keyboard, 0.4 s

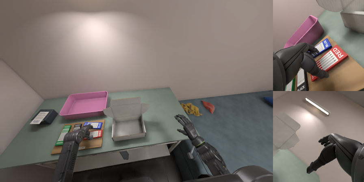R 262 550 284, -37 53 76, -23 -85 47, 81, tips 13 -10 103, 18 89 104, 3 90 105, -11 90 102, -24 88 86. L -346 701 285, -1 100 0, 16 0 -99, 69, tips 13 1 105, 18 -80 105, 3 -80 105, -10 -80 102, -23 -80 90. Base. Head -9 43. Camera 757, 0 68 73, 100 0 0

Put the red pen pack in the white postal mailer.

L> f19 w1 x15 thumb 0 -5 0 index 0 4 0 middle 0 4 0 ring 0 5 0 little 0 4 1
